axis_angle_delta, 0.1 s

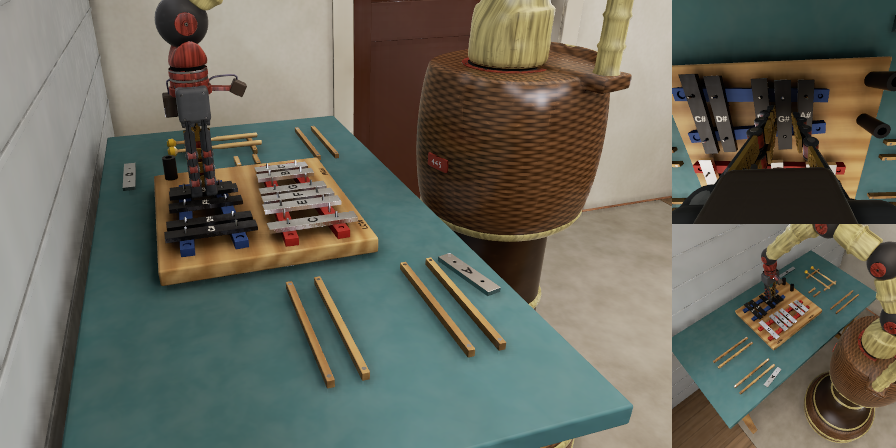R 673 -94 78, 0 0 -100, -25 -97 0, 24. Base. Camera 968 864 488, -46 -76 -46, -85 52 -1

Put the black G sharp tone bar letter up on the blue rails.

position: 0.0 0.0 -0.4; rotation: -0.80 0.60 0.00 0.5; gripper: 3.4
base: 0.0 0.0 0.0
